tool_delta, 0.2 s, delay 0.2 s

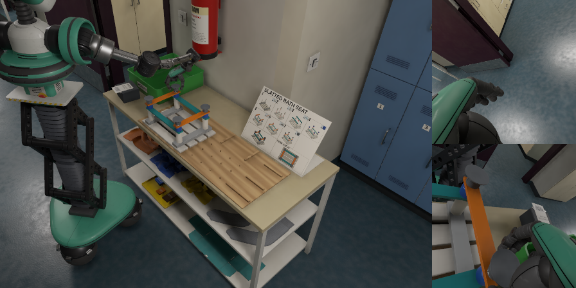R -212 1044 1720, 0 100 1, -100 0 0, 47, tips 15 16 124, 24 78 126, 6 78 125, -10 40 66, -21 39 60. L -1096 889 1807, 0 100 0, -14 0 -99, 96, tips 15 12 123, 21 -106 124, 4 -106 125, -13 -107 122, -28 -104 102. Base. Camera 1220, 1 65 76, 100 -2 0

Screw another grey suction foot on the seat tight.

R500500498500501486501t500500500i500500500m500500500r500500500l500500500 L500500500500500500500 B500500500
